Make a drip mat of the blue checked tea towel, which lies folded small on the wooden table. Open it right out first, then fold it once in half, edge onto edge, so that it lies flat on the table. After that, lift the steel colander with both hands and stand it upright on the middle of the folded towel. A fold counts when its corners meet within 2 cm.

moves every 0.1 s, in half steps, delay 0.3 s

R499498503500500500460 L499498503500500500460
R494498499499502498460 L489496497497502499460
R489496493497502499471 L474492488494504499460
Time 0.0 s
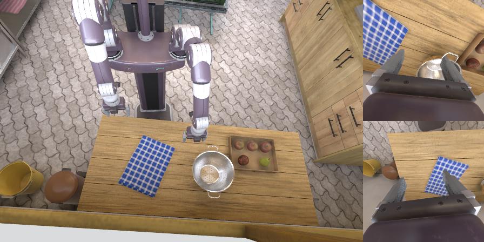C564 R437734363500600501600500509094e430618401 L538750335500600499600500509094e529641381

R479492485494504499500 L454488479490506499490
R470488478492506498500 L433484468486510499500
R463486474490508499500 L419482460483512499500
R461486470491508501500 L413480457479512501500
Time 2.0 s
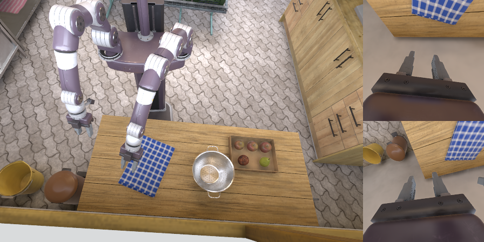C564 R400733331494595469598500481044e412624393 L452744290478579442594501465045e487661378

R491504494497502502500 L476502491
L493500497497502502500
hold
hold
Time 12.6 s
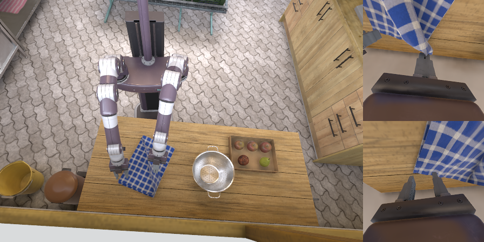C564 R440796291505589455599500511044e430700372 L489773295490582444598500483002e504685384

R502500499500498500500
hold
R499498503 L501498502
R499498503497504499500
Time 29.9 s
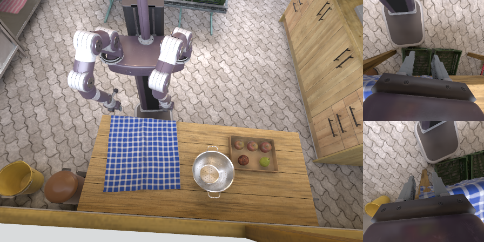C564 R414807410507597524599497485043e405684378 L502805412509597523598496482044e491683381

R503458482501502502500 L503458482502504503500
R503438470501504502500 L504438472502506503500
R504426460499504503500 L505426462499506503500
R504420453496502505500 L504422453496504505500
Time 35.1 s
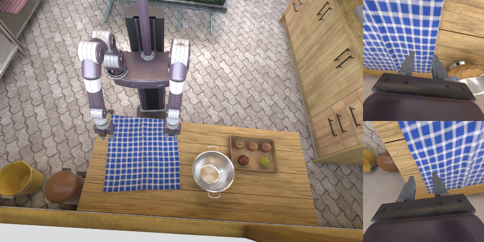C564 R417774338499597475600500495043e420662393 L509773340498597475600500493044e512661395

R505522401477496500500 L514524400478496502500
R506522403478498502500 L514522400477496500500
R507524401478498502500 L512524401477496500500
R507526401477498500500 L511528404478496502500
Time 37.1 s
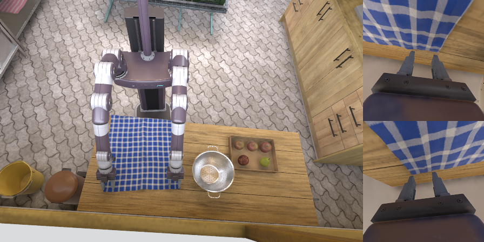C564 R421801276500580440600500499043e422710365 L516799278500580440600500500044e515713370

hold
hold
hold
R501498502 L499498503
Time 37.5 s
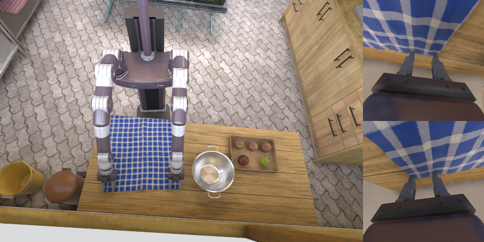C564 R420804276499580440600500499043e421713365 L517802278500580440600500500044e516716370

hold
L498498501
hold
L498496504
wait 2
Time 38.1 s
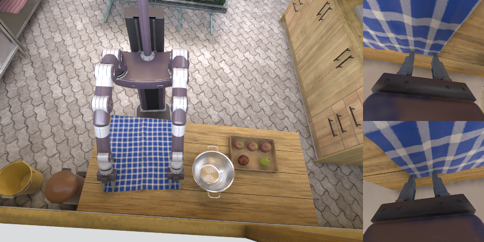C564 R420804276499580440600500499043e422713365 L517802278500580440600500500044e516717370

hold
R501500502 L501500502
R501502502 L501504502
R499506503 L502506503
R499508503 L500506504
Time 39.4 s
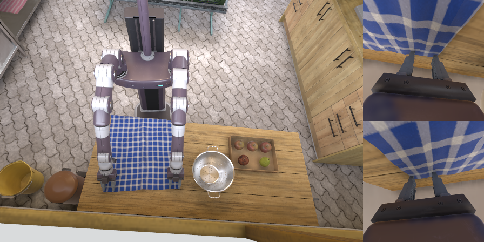C564 R420805276499580440600500499043e422714365 L516803278500580440600500500044e516718370

L499502503
L499506503
L502508503
L499498503
L500498504
hold
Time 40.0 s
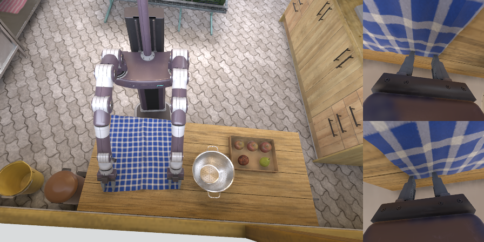C564 R420805276499580440600500499043e422714365 L516804278500580439600500500044e516718370

hold
hold
L501498502
R501498502500500500490 L501498502500500500490
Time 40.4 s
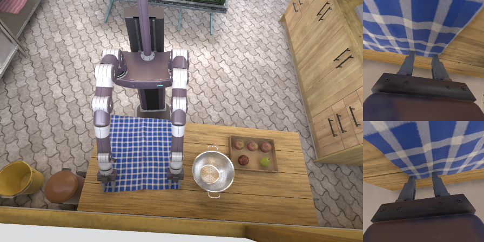C564 R420805276499580440600500499043e422714365 L516804278500580440600500500044e516718370

R501500502500500500490 L502500503500500500490
R499500503500500500490 L500502504500500500490
R502500503500500500490 L498502504500500500490
R504502502500500500490 L497502502500500500490
R507502503500500500490 L495502503500500500490
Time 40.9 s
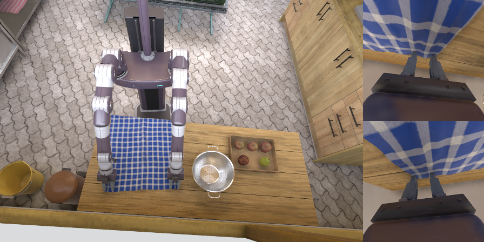C564 R420805276499580440600500499033e422714365 L516804278500580440600500500034e516718370

R509500504500500500492 L492502502500500500490
R508500502500500500493 L492502502500500500493
R508500502 L492500502500500500493
R507484507500498500495 L493486507502502499500
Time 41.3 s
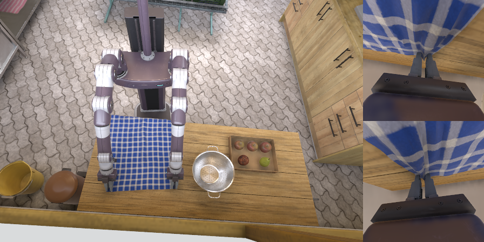C564 R421805276499580439600500499014e422714365 L516804278500579439600500500015e515718370

R506466510 L493468511501504502495
R506448513500498500500 L494448513
R508440516 L493440516500502500500
R508446516502498499500 L492444514502502499500
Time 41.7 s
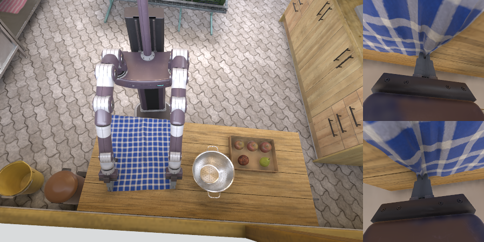C564 R423804277499580440600500499002e423713365 L514803278500580440600500500003e514717370

R506456513 L494456513502502499500
R504474507500498500500 L497474507
hold
hold
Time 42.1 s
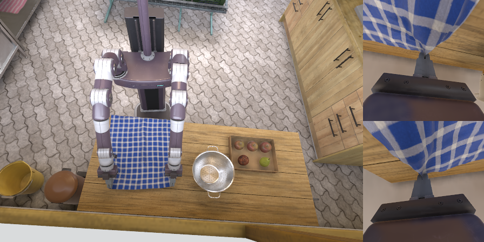C564 R424792280501580440600500501002e423699368 L512790281499580440600500498002e514702372

hold
hold
hold
hold
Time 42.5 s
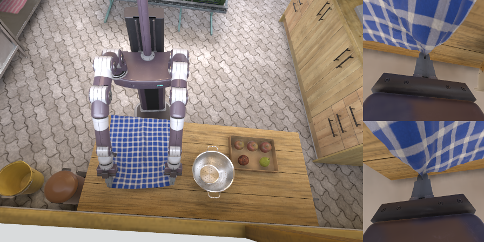C564 R424790280501580440600500501002e423698368 L512789282498580440600500498002e514701372

hold
R498480501497500499500 L501480502497500499500
R500458500493500500500 L499458503493500500500
R501432502490500499500 L499434503490500499500
R501412502487500501500 L499414503487500501500
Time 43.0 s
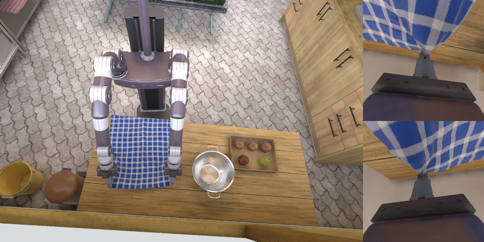C564 R424788280501579439600500501002e423697368 L512787281499579439600500498002e514699373

R500396500484500501500 L498396501485500502500
R502390499483500499500 L498388501484500501500
R502386499481500500500 L498386501481500500500
R502384499481500500500 L497386499481500500500
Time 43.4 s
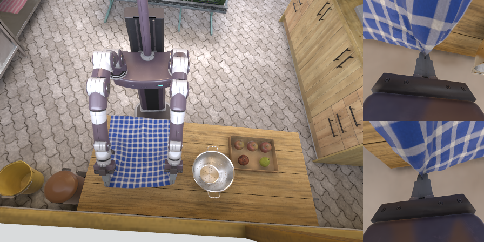C564 R424773280501574433600500502002e423688372 L512772282498574433600500498002e514690376

R502384499481500500500 L497386499482500502500
R501386497481500500500 L499386498481500500500
R501384494481500500500 L498386497479500501500
R501384494478500499500 L498384497478500502500
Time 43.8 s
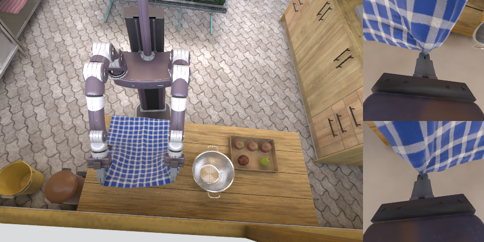C564 R425745279501562422600500501002e423670382 L511744281498562422600500497002e514671386

R501384494477500500500 L499384494477500500500
R500384493477500500500 L499386494477500500500
R501384490474500500500 L500384493475500501500
R501382490471500499500 L501382490472500501500
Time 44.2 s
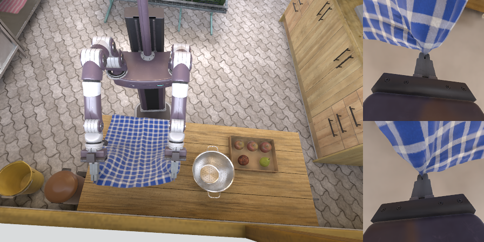C564 R425723277501550414600500501002e423663389 L511721280497550414600500497002e514663392

R501384490471500499500 L501384490472500501500
R500382488471500499500 L500382488472500501500
R502382487469500500500 L502382487471500502500
R501382486469500500500 L502380485468500501500
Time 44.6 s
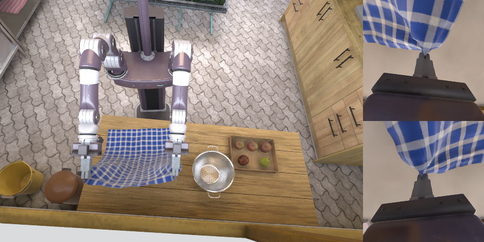C564 R425694274501530405600500501002e423655396 L511692278497530405600500497002e514655400

R501382486469500500500 L502382485468500501500
R499382487467500499500 L503384486468500501500
R500382488465500500500 L502382487466498502500
R500384488467500499500 L502382487466498502500
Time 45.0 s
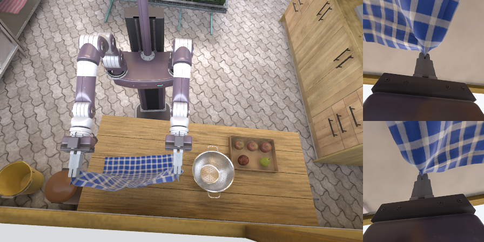C564 R425668270501508400600500501002e423654397 L512666274497508400600500497002e515654401

R501394490469500500500 L503394489471500502500
R501408490474500500500 L502408492472500501500
R501432494480500498500 L502432496479500501500
R500454500486500499500 L502454499487500501500
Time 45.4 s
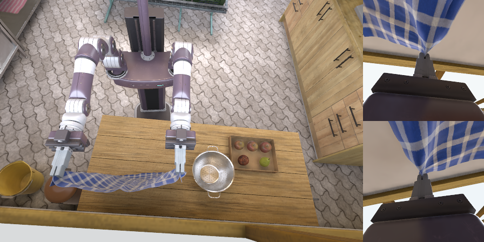C564 R425646267501486401600500501002e423654395 L512644271498486401600500498002e515656398

R499476503 L501474502493500500500
R500492504
hold
hold
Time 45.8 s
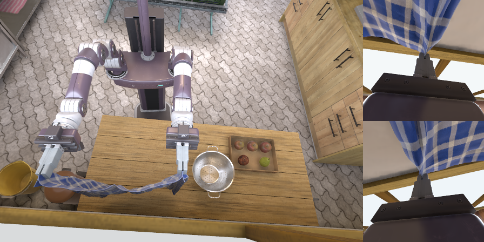C564 R425632265501473404600500501002e423657390 L512631269498473404600500498002e515660393

hold
hold
hold
hold
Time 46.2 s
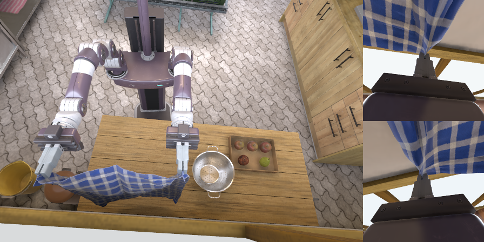C564 R425632265501473404600500501002e423657390 L512631269498473404600500498002e515660393

R499512524502500499500 L499510524503500501500
R498526546504500500500 L499526548504500500500
R496534573507500500500 L498536574507502500500
R495546588512500500500 L495546588512502500500
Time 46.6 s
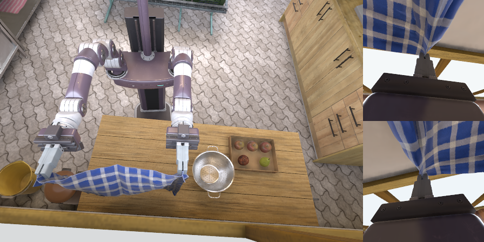C564 R425633266501473404600500501002e423657390 L512631269498473404600500498002e515660393

R495554588514502501500 L495554588514500501500
R494560581517502501500e500468575 L495560583518502498500
R496568573523500500500e499472571 L497568575522502498500
R496576570528500499500e500480568 L496576570529502498500
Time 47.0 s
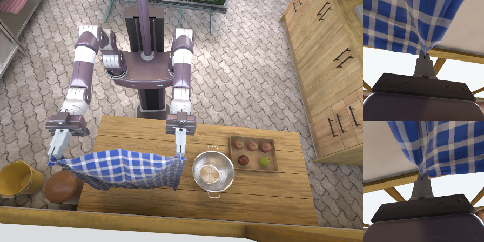C564 R424642282501479402600500501002e423649406 L511641286497479402600500497002e515648409

R496580566532502499500e499482559 L496580566534502498500e500492535
R496580561537502499500 L497580563536502497500
R496582559538500500500e500480542 L497580560536502497500e501496528
R496582559538500500500 L497580560536502497500
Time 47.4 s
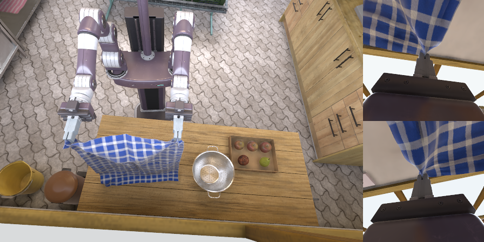C564 R423658298500496400600500500002e422643422 L510656302496497400600500496002e515641425

R495582560537502499500 L496582561537502496500
R495582560537502499500 L496580561538502497500
R496582561538500500500 L497582563538502497500
R497582563538500500500 L497580563537502496500
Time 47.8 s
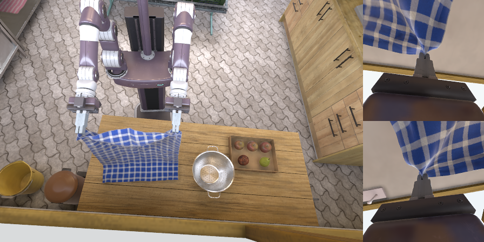C564 R422676311500523403600499500002e422639432 L509675315495523403600499494002e515639436

R495580564537502499500 L494578563536502497500
R497582563538502497500 L495580564537502499500
R497580563538502500500 L495580564538502497500
R495582564538500500500 L495580564538502497500
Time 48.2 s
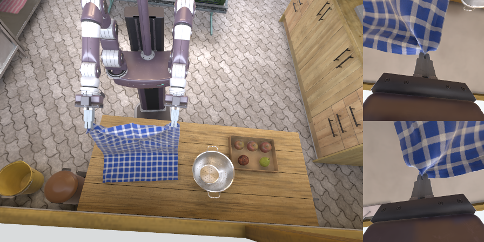C564 R421697327499551414600499498002e422639440 L508695330495552415600498493002e516638443

R495580564537500499500 L497578563536502497500
R497578563537502499500 L496578566536504497500
R498578565538502500500 L496578566538504497500
R497576563535502500500 L497574563536502497500
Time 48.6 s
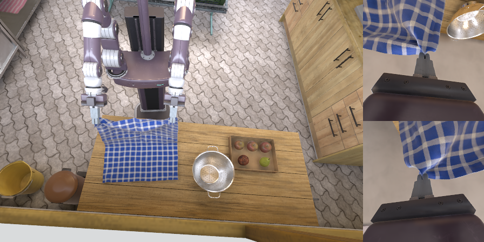C564 R420715341499573431600499497002e422639441 L507713344495573432600499491002e516638445

R497562551529500498500 L498562553528502497500
R497542537522500498500 L499542536521500499500
R499522522512500500500 L499522522512500500500
hold
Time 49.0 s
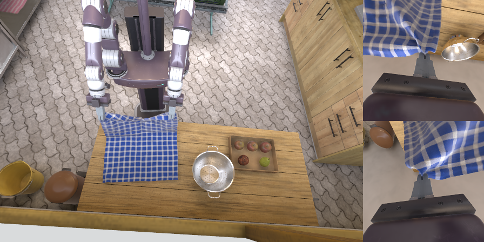C564 R419731354499588452600500496002e422639438 L507729358495588452599499489002e515639442

hold
hold
hold
hold
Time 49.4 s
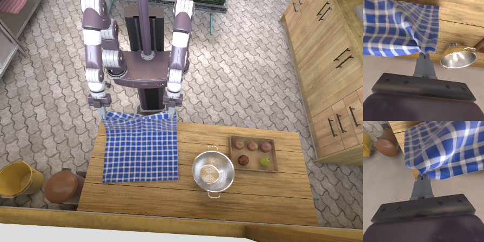C564 R419734356499590456600500496002e422640437 L506732360495590457599500489002e515639441

R500498500 L500498500
R499498498 L502498499
L502500499
L500500500
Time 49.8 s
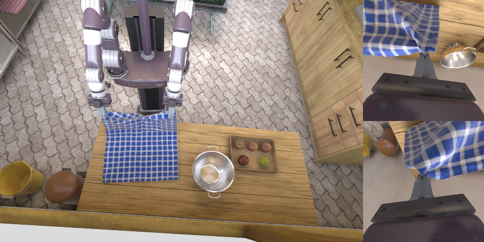C564 R419733356499590456600500496002e422640437 L506732360495590457599500489002e515639441

hold
hold
hold
hold
R501512490 L500510488
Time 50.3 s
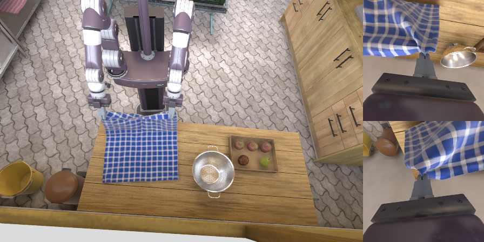C564 R419733356499590456600500496002e422640437 L507732360495590456599500489002e515639440

R501526476498500501500e500502458 L500526474497500499500
R501540460496500500500e498504436 L500540458496498500500
R501552448494500501500e498514421 L501552445494498501500
R501558441493500500500e500528416 L502560438493500500500
R504560439493500500500e499534414 L502562438493498500500
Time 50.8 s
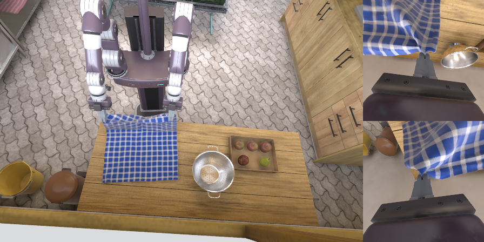C564 R419739351498589455600500497002e422640428 L507737355496589456599500490002e514640432

R503560440491500501500 L502560438491498501500
R503560440491500501500 L502560438491500501500
R503560440491500501500 L501562436491498501500
R503560440491500501500 L501562436491498501500
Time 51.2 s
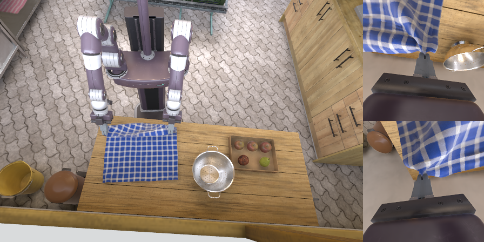C564 R419753337499587451600500497002e421647409 L507751340496587452600500491002e513649414

R503562440491500501500 L502562438491498501500
R503560440493500500500 L502560438491498501500
R503560440493498500500 L501560436491498501500
R503560440491498501500 L499560437491500501500
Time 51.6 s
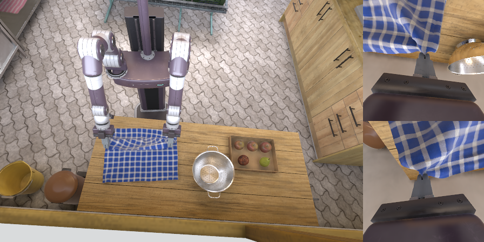C564 R420765325499585447600500497002e421656396 L507764327496585448600500492002e512658402

R503560440491500501500 L500560439491500501500
R504558441493500500500 L501558441494498501500
R503552444 L503554444494498501500
R503548449496498500500 L502548447
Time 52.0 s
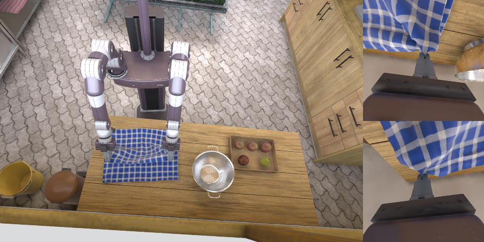C564 R420779311499582443600500498002e421671382 L508778313496582443600500493002e512672389

R502542454 L501542452
R502536457 L500538458497500499500
R502534461497500499500 L500534462
R503532467 L501532467
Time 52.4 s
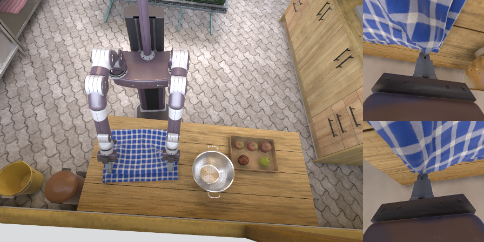C564 R421792298499581441600500499002e422686373 L508790300497581441600500494002e512688379

R504528483 L498528482
R504522495 L498524497
R504512502 L497512502
Re499534529 L498502504
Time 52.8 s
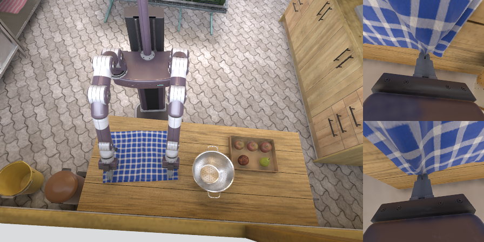C564 R421800290500580440600500499002e422697368 L508798292497580441600500495002e512700375

R499498503e500550549
Re498550550
hold
hold
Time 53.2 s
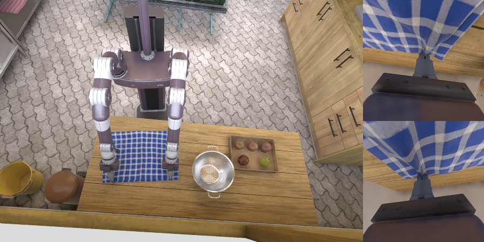C564 R422803290500580440600500499002e422701367 L508801292497580440600500495002e512703374

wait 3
R501500502 L499500503
R501504502 L499504503
R501506502 L499506503
R499506503 L499508503
R499508503 L499508503
